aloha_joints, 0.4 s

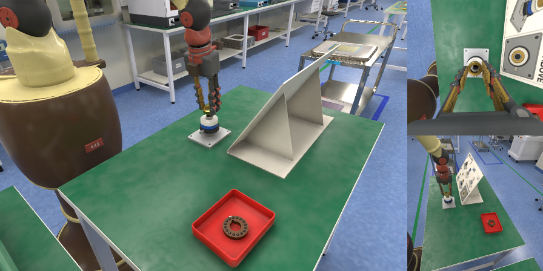R joints -28 16 28 107 22 26 96, 456 280 119, -2 18 -98, 100 3 -1, 38. Torso joints 261. Camera 908 -298 486, -53 65 -55, 78 62 -3
[-0.489, 0.280, 0.495, 1.867, 0.390, 0.454, 1.679, 0.29, 0.261]

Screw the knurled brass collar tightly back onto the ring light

[-0.310, 0.175, 0.711, 1.800, 1.013, 0.589, 0.900, 0.20, 0.260]
